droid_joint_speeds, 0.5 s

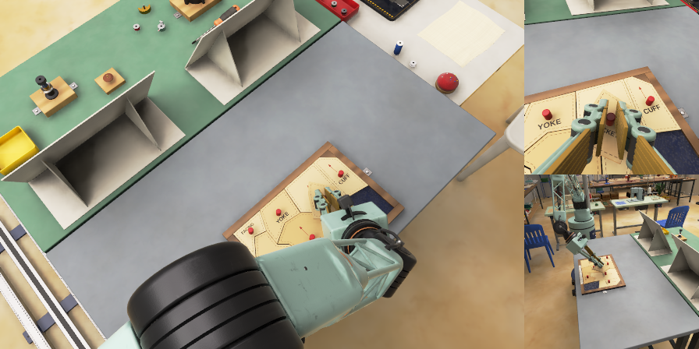R joints 65 47 101 -109 -46 46, 600 -666 97, 68 14 -72, 19 -98 -1, 12. Torso joints 143. Base. Camera 208 -509 1121, 42 -1 -91, -8 -100 -3

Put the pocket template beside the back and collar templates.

[0.07, 0.39, -0.98, -0.82, -0.79, 0.23, 1.00, 0.000, 0.000, 0.000, 0.000]
